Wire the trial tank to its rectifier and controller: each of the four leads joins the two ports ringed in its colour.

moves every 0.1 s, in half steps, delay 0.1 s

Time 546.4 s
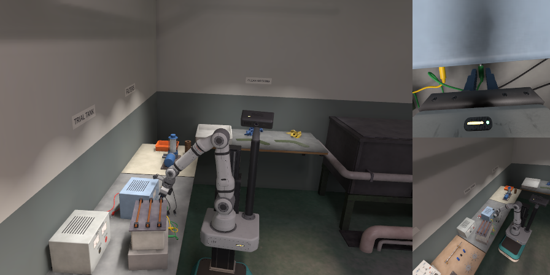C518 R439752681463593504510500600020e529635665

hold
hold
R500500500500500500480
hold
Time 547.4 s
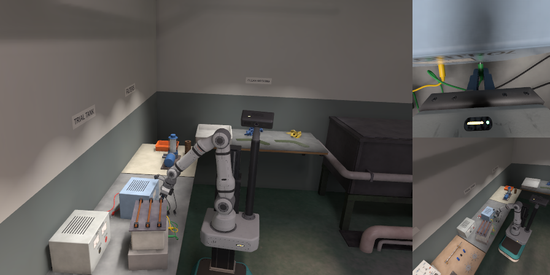C518 R440752681463593504509500600011e529635665

R470500503
R462500505
hold
hold
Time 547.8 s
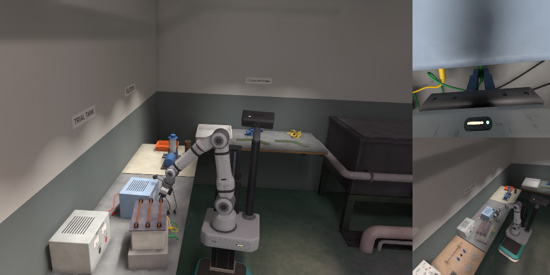C518 R438752682466594503510500600012e526636665

hold
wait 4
R482498501
R489498502
R494498501
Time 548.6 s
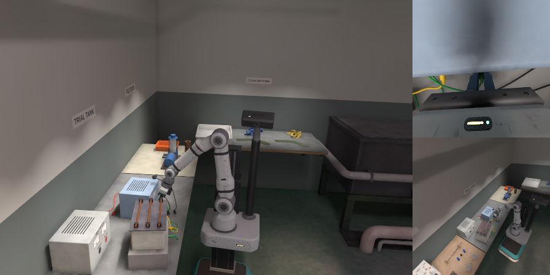C518 R438753682465593503510500600011e526636665

R500498500
R502498501
hold
hold
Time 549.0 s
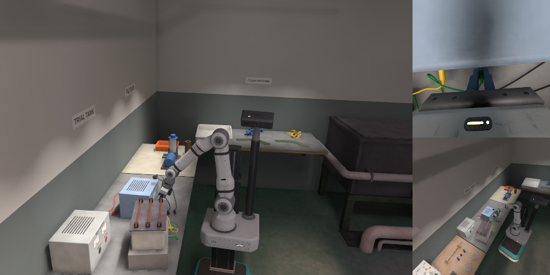C518 R438753682463593504510500600011e527635665

R500498500500500500510
R503500500500500500507
R508500499500500497500
R518502499500502493500
R521502498500502490500
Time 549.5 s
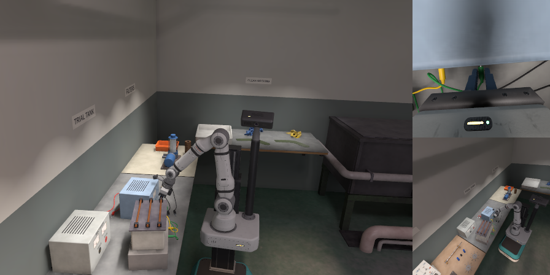C518 R439753681465593503510500600018e528635665

R524502498498500489500
R521502498498498489500
R518502499500500490500
hold
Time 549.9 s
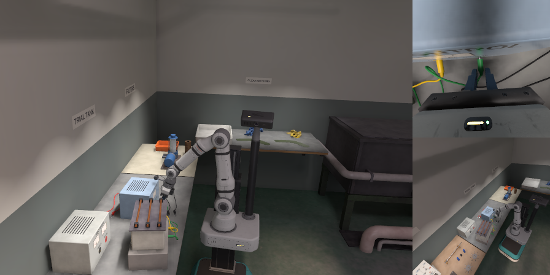C518 R443753681471596503510500600018e528635665

R506500499500500497500
R503500500
hold
hold
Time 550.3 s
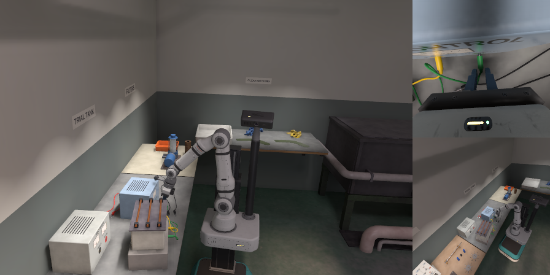C518 R444753681473596503510500600018e529635665

R500500500500500500482
hold
hold
hold
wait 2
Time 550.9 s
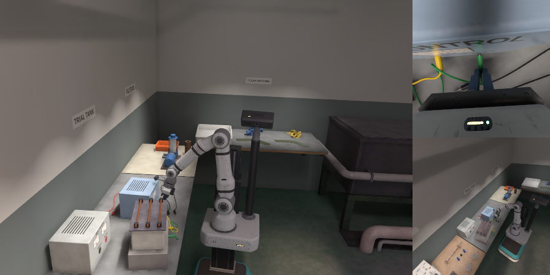C518 R444753681473596503510500600007e529635665

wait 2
R500498500499500494500
R500494500500500490500
R498494499499500487500
R496494499500500490500
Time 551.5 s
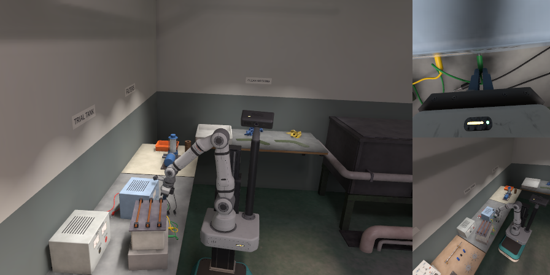C518 R444753681479598503510500599007e527635665

R488498499
R480498500
R474500501499498502500
R469498502
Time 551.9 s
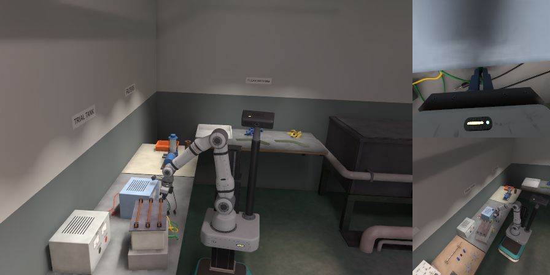C518 R443752681484599502510500599007e524636666

hold
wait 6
R476498502
R473498503
hold
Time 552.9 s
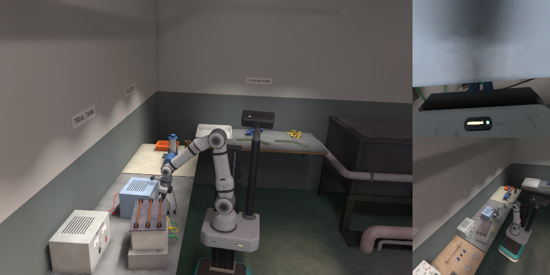C518 R443752681485599501510500599007e523636666

hold
hold
R482498501
R489498502
R494500501
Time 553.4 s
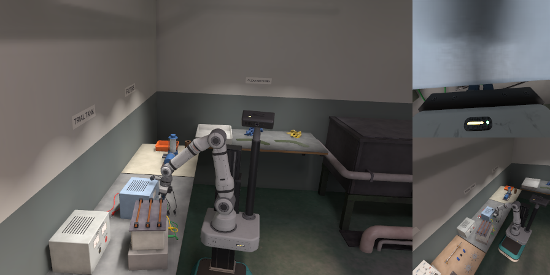C518 R443752681484599501510500600007e523636666

R500498500
R503498500
hold
hold
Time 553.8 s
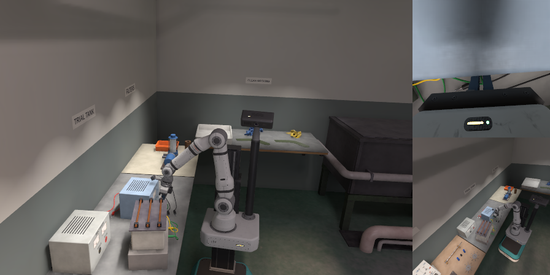C518 R443752681482598502510500600007e525636665

R503498500500500500515
hold
hold
hold
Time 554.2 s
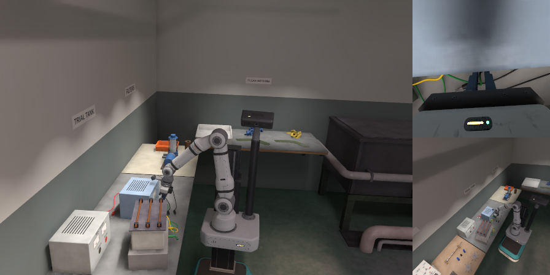C518 R443752681481598502510500600022e525636665

hold
hold
R508482499500502500500
R517464497
R529454494500482503500
